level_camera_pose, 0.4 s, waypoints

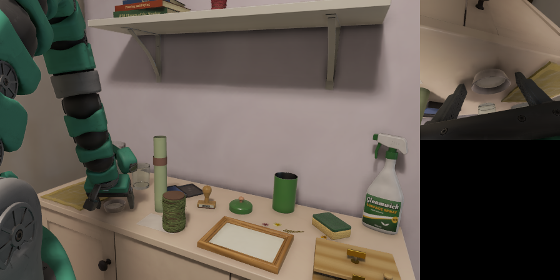R -273 383 789, -3 83 55, -100 0 -5, 87. Camera 404, 1 22 97, 100 -3 0
R432596447497583555400500495087

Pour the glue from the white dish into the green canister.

R432596447497583555400500495058
